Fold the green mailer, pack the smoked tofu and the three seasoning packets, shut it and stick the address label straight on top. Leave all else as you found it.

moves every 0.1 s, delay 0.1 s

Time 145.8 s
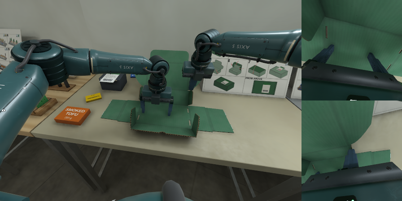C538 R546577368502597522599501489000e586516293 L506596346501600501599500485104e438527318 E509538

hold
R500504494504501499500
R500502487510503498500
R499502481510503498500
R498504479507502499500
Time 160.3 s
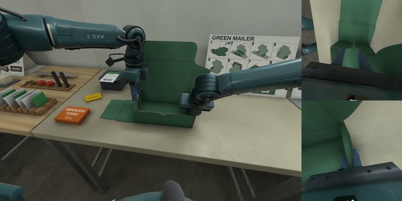C538 R542593347506587549599500488010e596512286 L484574348499600496524505597035e424511311 E509538

L472495502501530499500
L470498502501532499500e474502490
L471500503501532499500
L470505504501532499500
L468511506501532500500
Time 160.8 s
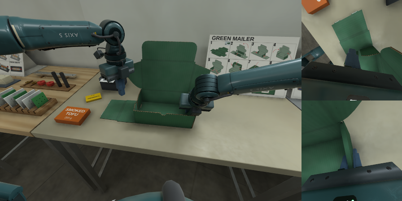C538 R542594347506587549599500488010e596512286 L469571348500600500573501569000e410513306 E509538

L467518509500532500500
L466524511499533500500
L466528511499533500500e482515492
L468528511500531500500
L473526510500527501500
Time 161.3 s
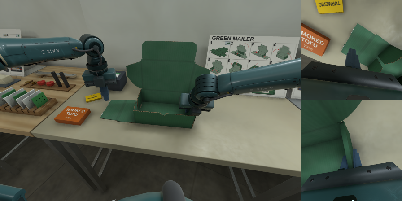C538 R542594347506587549599500488010e597512286 L450582352500600500599500514000e398521301 E509538

L479525508499521501500
L488524505499512500500
L495523503500504500500
L499519503
L501514502
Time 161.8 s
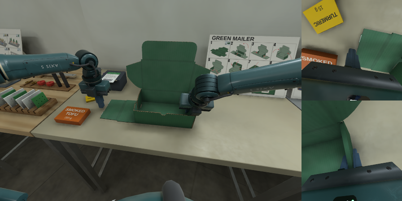C538 R542594347506587549599500488010e596512286 L442595354500600500599500488000e394528299 E509538

hold
hold
L501505502
L501507502
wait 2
L504504501
L508501501
R501513504501501500500 L510500501
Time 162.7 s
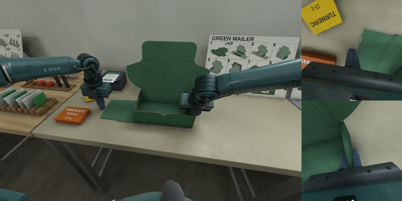C538 R542594347506587549599500488009e596512286 L443597355500600500599501488000e394529300 E509538

L507498501
L507490501
L508481500
L510479500e504487500
L512481500e505488501
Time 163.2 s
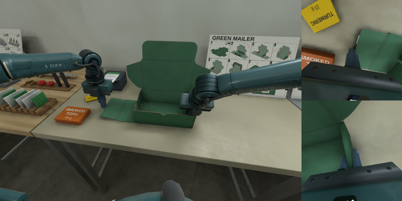C538 R542593347506587549599500488009e597512286 L445593354499600500599501488000e395527300 E509538

L514483500
L512488500
L497503502
L482518504
L483529504
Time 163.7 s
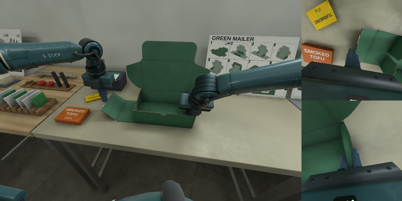C538 R542594347506587549599500488009e596512286 L448585354499600500599501488000e396524301 E509538

L492531503
L503520501
L509505501500499498500
L509492501498497489500
L507484500496494477500
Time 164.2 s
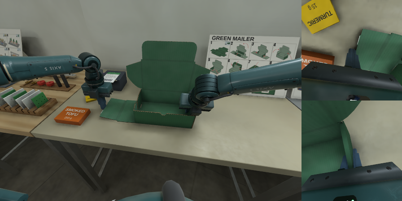C538 R542594347506587549599500488009e596512286 L445596354501600500599499488000e395529300 E509538

L510482499493490465500
L512483498490489459500e478518480
L516487498490491465500e486514486
L520492499492493475500
L524499499496496486500
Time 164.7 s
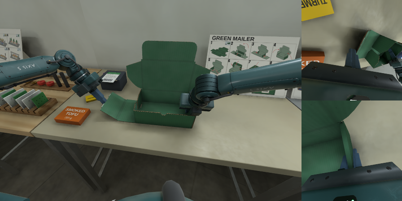C538 R542593347506587549599500488009e597512286 L450586353556582493583444508000e385535291 E509538

L525502499
L521492499502503501500
L519480499504506502500
L520477499505507502500
L520479500506507501525
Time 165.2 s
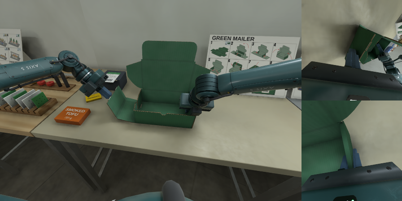C538 R542593347506587549599500488009e597512286 L460582352565575492576435509000e386536293 E509538

L523484499506508498500
L526491499506508496540
L524500499504505497537e508498508
L521505499501502499540e508496507
L520508499500500500538e508498507
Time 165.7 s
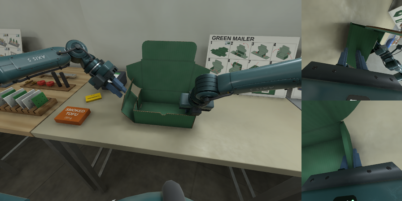C538 R542594347506587549599500488009e597512286 L473573351566574492574433491029e390533297 E509538

L521510499499500501531
L521508499500500502500
L521505499500500504509
L520504499501500506500
L517505500502499509500
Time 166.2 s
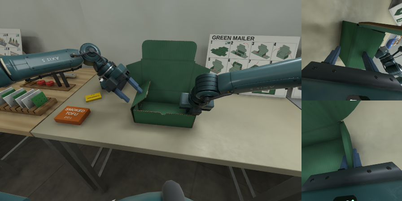C538 R542593347506587549599500488009e597512286 L483575350566575492575434491068e395532302 E509538

L513506501505498513500
L510508502507497516497
L507511503509496517500
L505512504511496518497
L503513506512496517500
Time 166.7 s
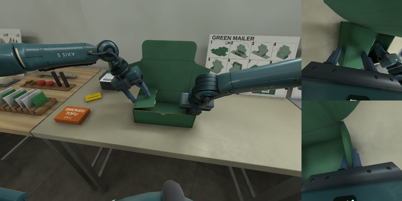C538 R542593347506587549599500488009e597512286 L491578349547588501588453489062e404523306 E509538

L500514507512497516490e521480505
L498514508513497515500
L499514508514498514487
L496514508513498513500
L496513507512499510490
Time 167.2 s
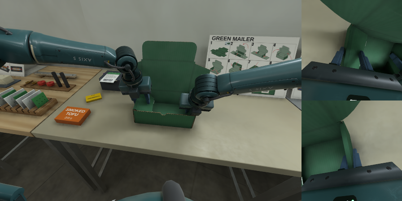C538 R542594347506587548599500487009e596512286 L490585351515595528599488487041e415514309 E509538

L495509506511499505470
L494506505509500501500
L494505504507500499500
L493505503506499500500
L493506503504499502500
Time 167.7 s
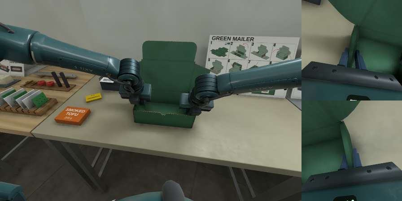C538 R542594347506587548599500487009e596512286 L488587353508588546599498487019e417511308 E509538

hold
hold
hold
L497512504500499503497
L498517505500499503496
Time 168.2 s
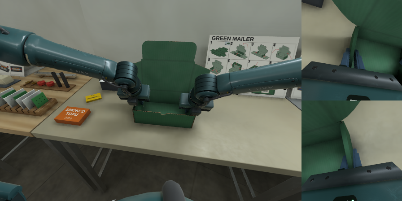C538 R542594347506587548599500487009e596512286 L487586353509586550599497487014e415511307 E509538

L499522506499499503508
L499526506
L499529506497500501508e507508506
L499526505e507508506
L499521504
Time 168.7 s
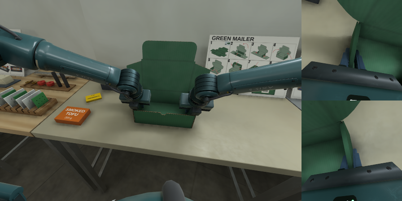C538 R542594347506587548599500487009e596512286 L487592354508586550599499487016e418513309 E509538

L499524503
hold
hold
L499522504500499501500
hold
hold
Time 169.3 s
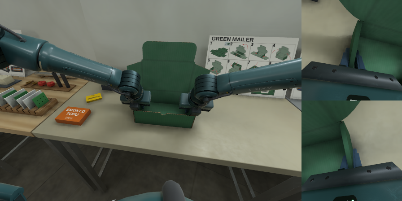C538 R542594348506587548599500487009e596512287 L488593354507587549599499487015e419514310 E509538

L499524504
L499525504
L499526504
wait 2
L499520504501499501490
L499516504
L499511504
L500506504
L500501504501501501493
